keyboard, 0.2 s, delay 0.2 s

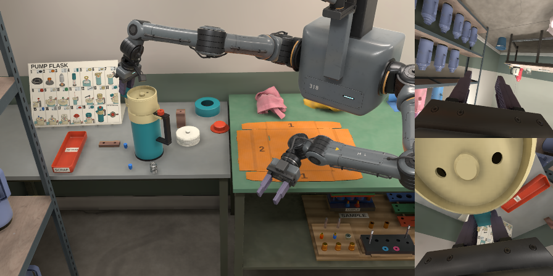R -355 856 1600, -27 94 21, -62 0 -79, 29. L 167 952 1050, -57 39 -72, 78 0 -62, 49. Base. Camera 1876, -2 57 82, 100 3 0

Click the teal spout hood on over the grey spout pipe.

R> d1 f7 s1 x6
